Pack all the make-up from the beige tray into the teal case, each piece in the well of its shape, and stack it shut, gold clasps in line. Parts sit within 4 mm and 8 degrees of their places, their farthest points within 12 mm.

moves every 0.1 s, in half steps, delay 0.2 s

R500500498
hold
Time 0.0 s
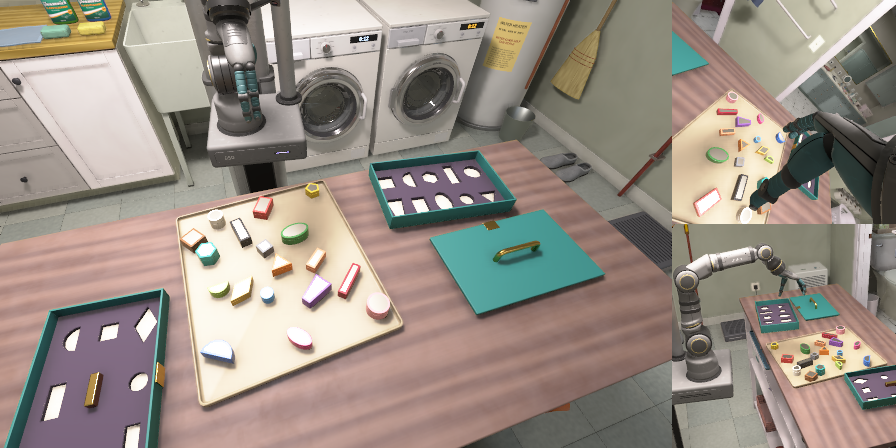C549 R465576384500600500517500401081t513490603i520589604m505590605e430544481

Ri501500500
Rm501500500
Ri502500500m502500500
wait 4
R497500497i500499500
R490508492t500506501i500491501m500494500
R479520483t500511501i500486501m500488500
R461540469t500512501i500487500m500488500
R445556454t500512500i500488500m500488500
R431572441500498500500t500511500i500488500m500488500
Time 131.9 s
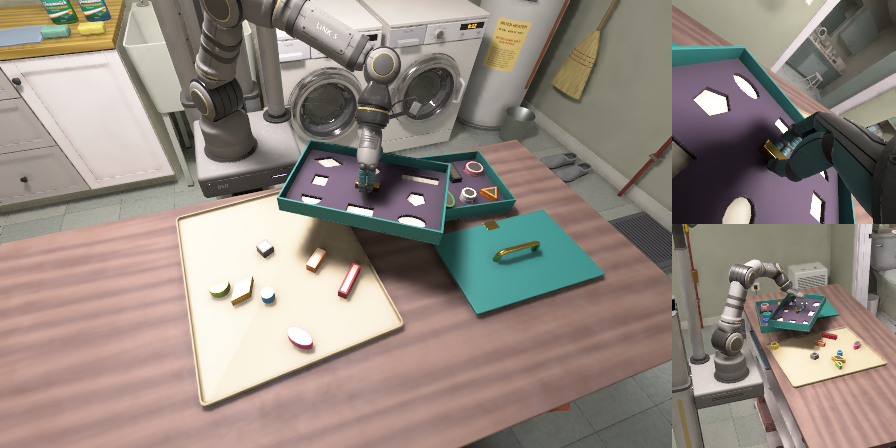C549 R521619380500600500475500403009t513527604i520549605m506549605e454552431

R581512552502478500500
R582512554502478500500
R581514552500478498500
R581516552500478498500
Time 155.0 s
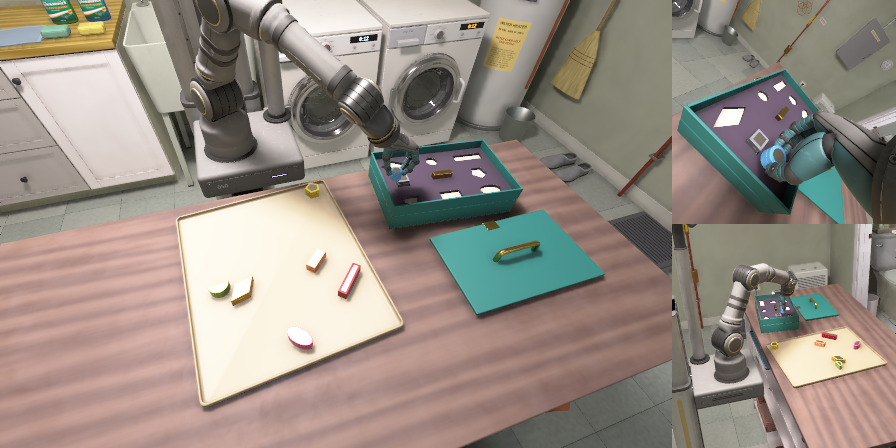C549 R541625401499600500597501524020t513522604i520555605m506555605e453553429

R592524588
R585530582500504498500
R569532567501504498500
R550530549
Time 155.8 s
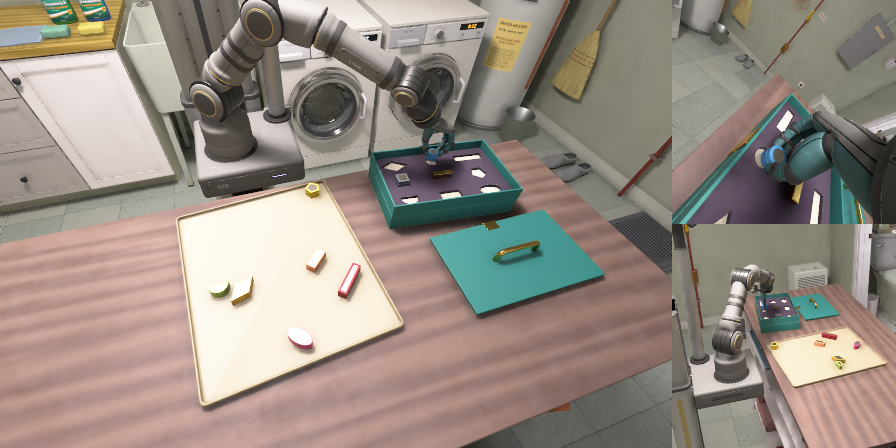C549 R566633424500600501598500519020t513522604i520555605m506555605e469561434

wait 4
R497498497
hold
R495498497
hold
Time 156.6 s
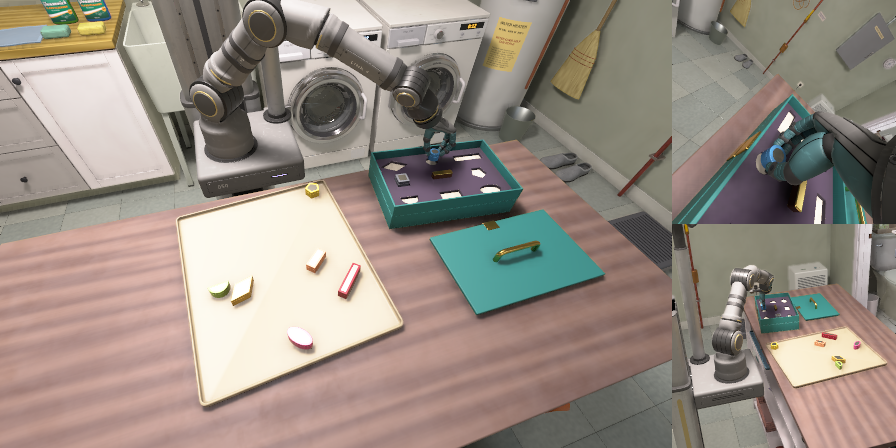C549 R566633425500600500598500519020t513522604i520556606m506555605e469561434

hold
hold
R497500497502496501500
R497500497506494500500
R497504495508492500500
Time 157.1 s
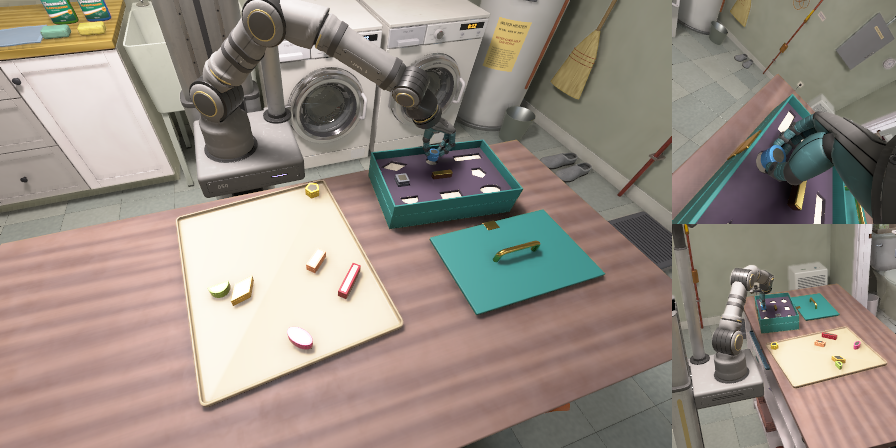C549 R566633425500600501598500520020t513522604i520556606m506555605e468561434

R497506497508492498500
R499508496
R500510498
R500512498
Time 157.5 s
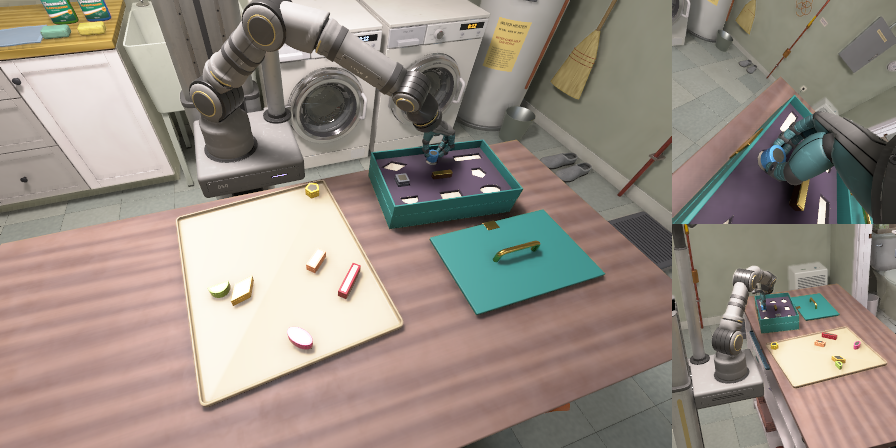C549 R565634424500600504597499523020t513522604i520556606m506555605e469562431

R498514499
R498512499
R498506499
hold
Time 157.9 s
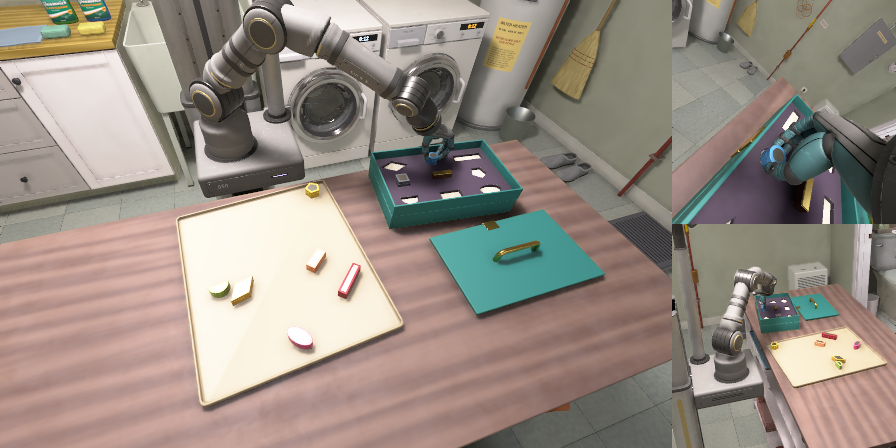C549 R566637424500600504597499523020t513522604i520556606m506555605e469563431

hold
Rt501510497i499494498m499495498
Rt500503499i500498499m500498499
Rt500499500i500501500m500501500
Rt500499500i500502500m500502500
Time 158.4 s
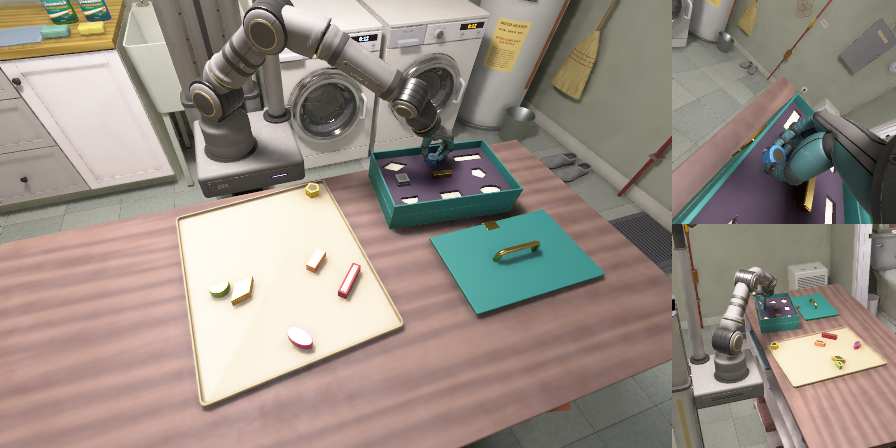C549 R566637424500600504597499523021t513522604i520556606m505555605e469563431

Rt500499500i500502500m500502500
Rt500498500i500503500m500502500
Rt500496500i500505500m500504500
Rt500497500i500504500
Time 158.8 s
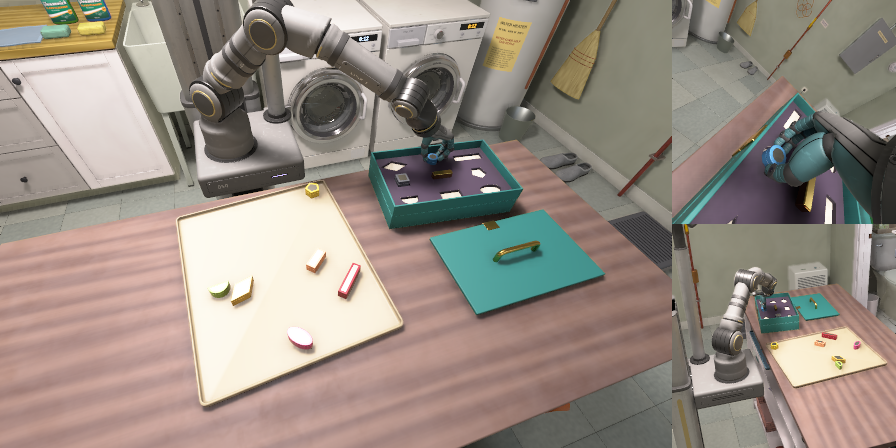C549 R566637424500600504597499523026t513520604i520558606m505558605e469563431

R498496499i500502500
R498484499
R494472493t500497500i500502500m500503500
R484462479500502500500t500492500i500507500m500508500
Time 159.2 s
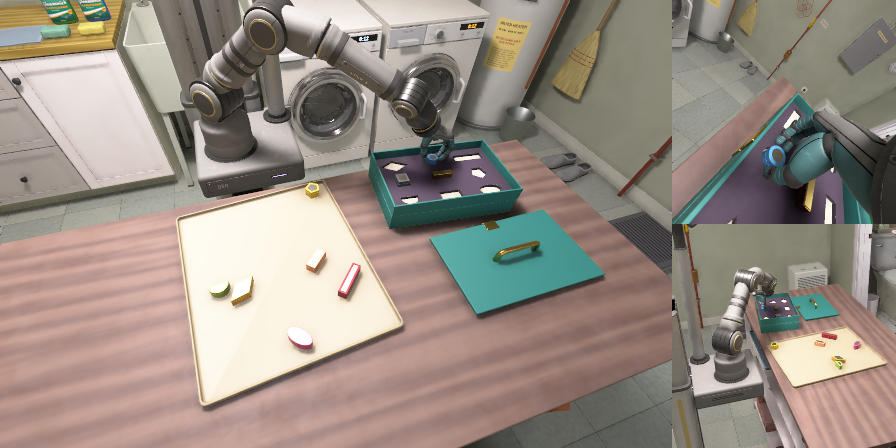C549 R565636424500600504597499523032t513517604i520562606m505561605e469562431

R471460458500504500500t500487500i500513500m500513500
R452464432500510500500t500488500i500512500m500512500
R436472411500514500500
R426480395498518500500
